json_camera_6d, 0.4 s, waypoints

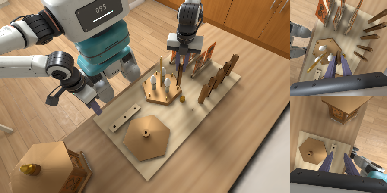R -207 49 655, 8 51 85, -79 -49 37, 44. L 164 -131 733, 9 51 85, 96 18 -21, 20. Base. Camera 781, -8 -51 -85
{"right": {"position": [-0.207, 0.049, 0.655], "rotation": [-0.614, 0.702, -0.362, -0.785, -0.494, 0.373], "gripper": 0.044}, "left": {"position": [0.164, -0.131, 0.733], "rotation": [0.263, -0.839, 0.476, 0.960, 0.182, -0.210], "gripper": 0.020}, "base": [0.000, 0.000, 0.000]}

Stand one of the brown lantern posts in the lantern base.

{"right": {"position": [-0.207, 0.049, 0.655], "rotation": [-0.613, 0.700, -0.368, -0.786, -0.493, 0.372], "gripper": 0.044}, "left": {"position": [0.163, -0.128, 0.740], "rotation": [0.266, -0.839, 0.475, 0.960, 0.185, -0.211], "gripper": 0.010}, "base": [0.000, 0.000, 0.000]}
